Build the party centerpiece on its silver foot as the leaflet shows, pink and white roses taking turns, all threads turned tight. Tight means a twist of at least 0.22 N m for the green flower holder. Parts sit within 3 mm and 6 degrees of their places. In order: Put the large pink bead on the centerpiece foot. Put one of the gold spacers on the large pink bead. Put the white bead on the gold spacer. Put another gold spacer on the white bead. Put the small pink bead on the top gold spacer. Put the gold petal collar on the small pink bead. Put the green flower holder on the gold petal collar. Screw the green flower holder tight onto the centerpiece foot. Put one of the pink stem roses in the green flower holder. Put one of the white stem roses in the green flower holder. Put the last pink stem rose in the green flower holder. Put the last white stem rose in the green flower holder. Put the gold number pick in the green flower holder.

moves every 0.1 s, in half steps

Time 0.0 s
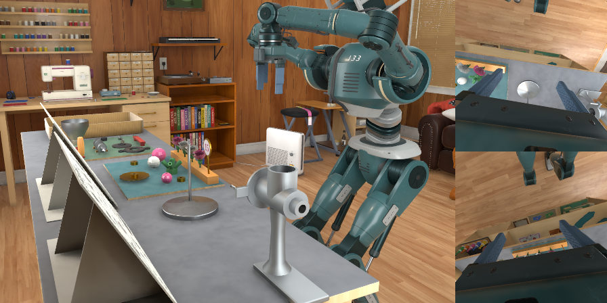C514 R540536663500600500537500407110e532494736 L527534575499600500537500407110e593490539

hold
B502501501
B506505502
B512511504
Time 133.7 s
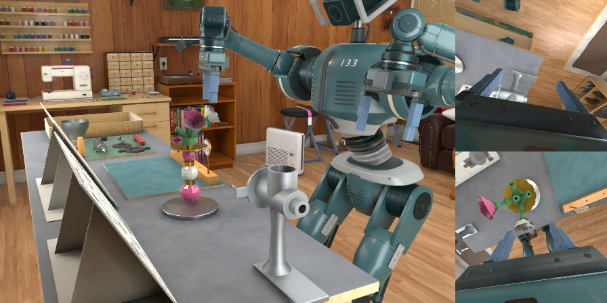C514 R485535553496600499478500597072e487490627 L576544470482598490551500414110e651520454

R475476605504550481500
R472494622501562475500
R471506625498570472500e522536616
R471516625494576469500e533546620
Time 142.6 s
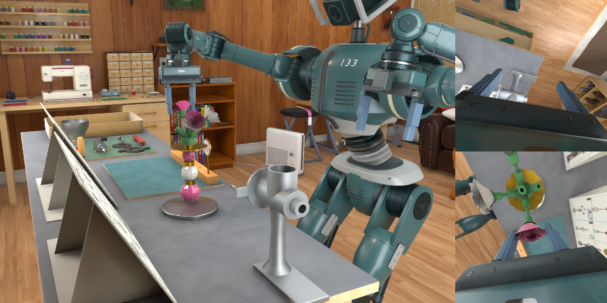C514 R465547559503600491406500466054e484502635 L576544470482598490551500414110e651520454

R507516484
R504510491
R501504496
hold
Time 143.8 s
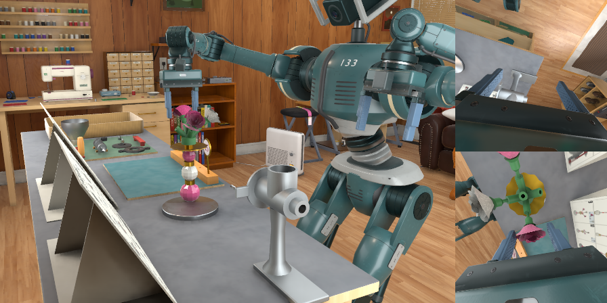C514 R466549557503600492406500466067e483502634 L576544470482598490551500414110e651520454

hold
hold
hold
R500472500
R500444502500498500500
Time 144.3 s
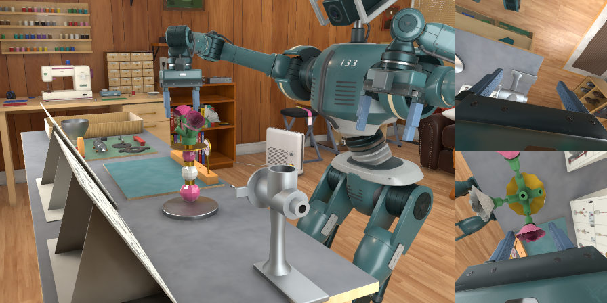C514 R466547557503600492406500466069e484501634 L576544470482598490551500414110e651520454

R502444518498494502503
R500462541495488503500
R497484576487478509500
R495500603481468516500
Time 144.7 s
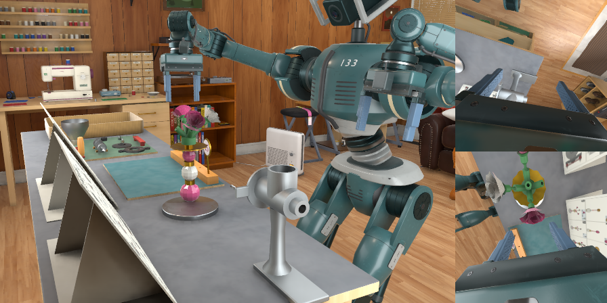C514 R466538566501599487410495458072e486501643 L576544470482598490551500414110e651520454

R492514620474458524500
R493524626473452528500
R496532629485448526500
R496540629500444520500
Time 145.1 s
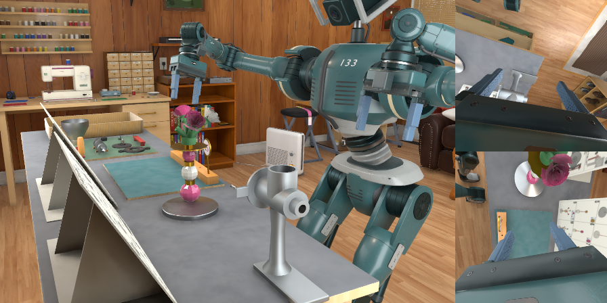C514 R465543593490594469432470433072e501514674 L576544470482598490551500414110e651520454

R496546628510444516500
R496552631513444516500
R494554630517446521500
R492560628520448529500e585540546
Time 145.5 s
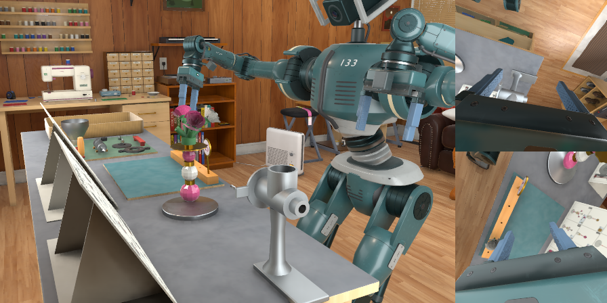C514 R464554620489595472469469410072e519524689 L576544470482598490551500414110e651520454

R487566625534456544500e594544542
R480570621545464560500e608542537
R475576607540468567500e629542533
R475580589528470566500
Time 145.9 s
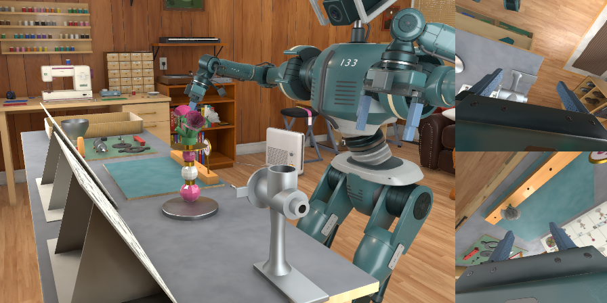C514 R460569646457590490505491401072e542533697 L576544470482598490551500414110e651520454

R481576555514476550500
R488564523504484530500e553518499
R493538504499492515500
R496512501
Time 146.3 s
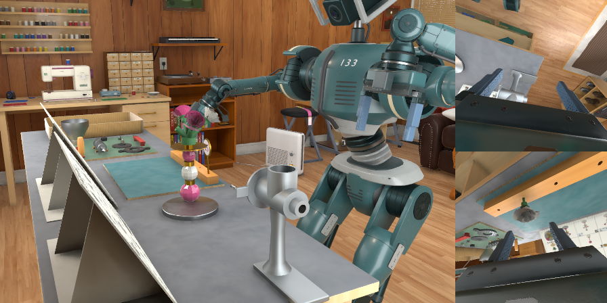C514 R457582654437577488519500402072e557537698 L576544470482598490551500414110e651520454

hold
hold
R493526504500502498500
R487552509
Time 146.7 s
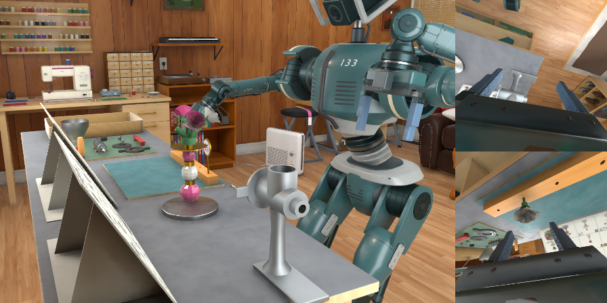C514 R456584654437576488519500402072e556537698 L576544470482598490551500414110e651520454

R487558507
R490548500e476486501
R493528497
hold
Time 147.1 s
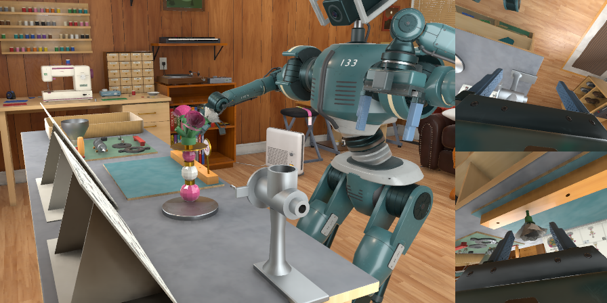C514 R454594655437577488518500402072e552535698 L576544470482598490551500414110e651520454

hold
hold
R500500500502500500460
R500500500500500500460
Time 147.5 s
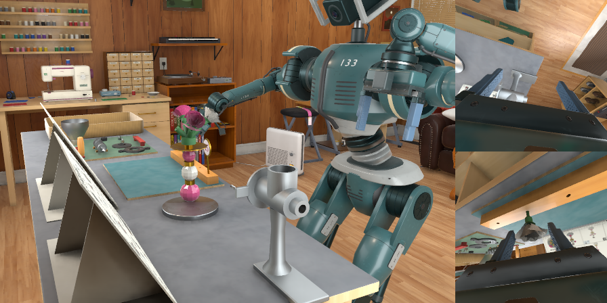C514 R454594655437577489518500402062e552535698 L576544470482598490551500414110e651520454

R500500500500500500460
R500500502500500500460
R500500500500500500490
R500500500500500500490
R500500500500500500490
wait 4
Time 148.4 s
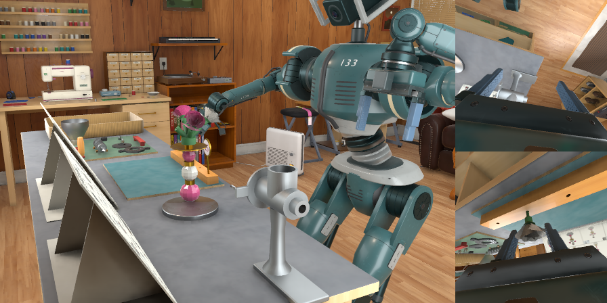C514 R454594655437577488518500402054e552535698 L576544470482598490551500414110e651520454

R500468500
R499432496
R498414478500498500500e498496500
R493414455500496500500e477498499
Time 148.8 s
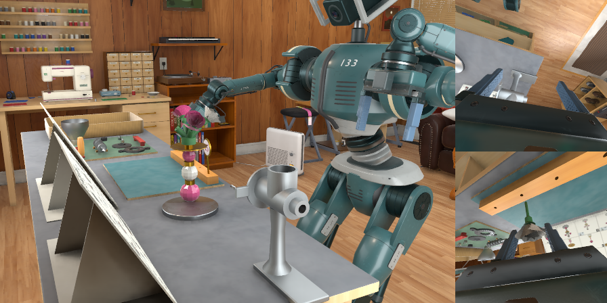C514 R453580652437577487519500402054e552533698 L576544470482598490551500414110e651520454

R489418425500492500500e448494494
R486422401500490500500
R484430385500488500500
R486440380500486500500
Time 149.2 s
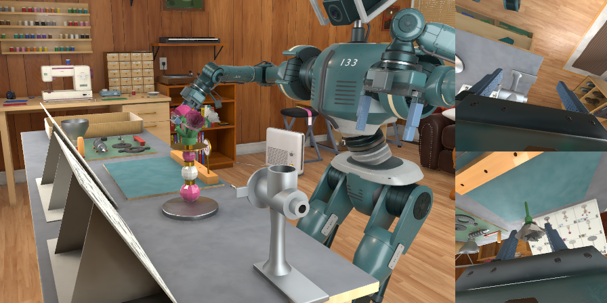C514 R450564630438577483527500404054e537530696 L576544470482598489551500414110e651520454

R485446377500486500500
R484450375500486500500
R484456375500484500500
R486458372500482500500
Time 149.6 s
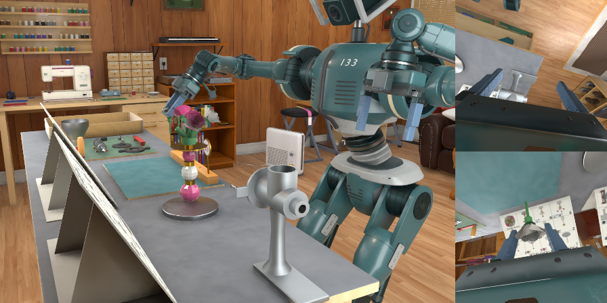C514 R447554603441577476538500407054e514522686 L576544470482598489551500414110e651520454

R486460372498484500500
R486462372500484498500e419452415
R488466372501484487500
R490468371503484475500
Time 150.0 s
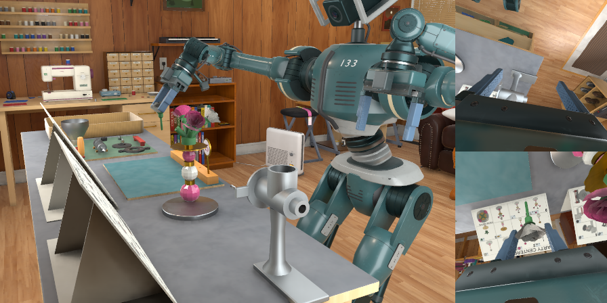C514 R444546575450581470548498412054e495512666 L576544470482598489551500414110e651520454

R496476380506486460500
R500480390510486449500
R502482402510484447500
R503486418509486455500
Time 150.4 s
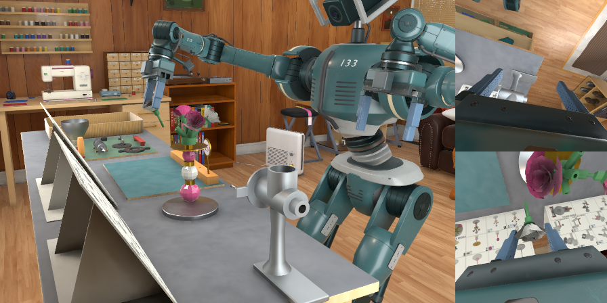C514 R444542552486595472555484418054e484505637 L576544470482598489551500414110e651520454

R504486428508488460500
R504486432509488463500
R502490438506490470500
R501492445506492478500
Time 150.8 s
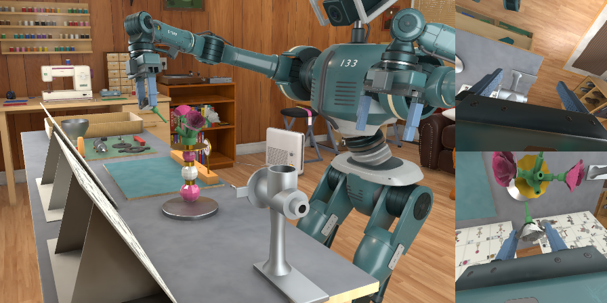C514 R445539538514596477557474422054e483504611 L576544470482598489551500414110e651520454

R503496454505494483500
R510504469502496489500
R511510485501498496500
R506508499
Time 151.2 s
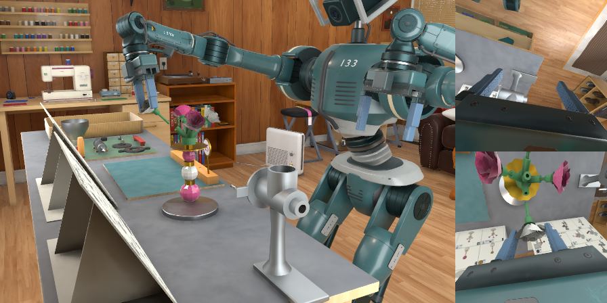C514 R448540532521596480558471423054e486504596 L576544470482598489551500414110e651520454

hold
hold
R500500500
R511504502
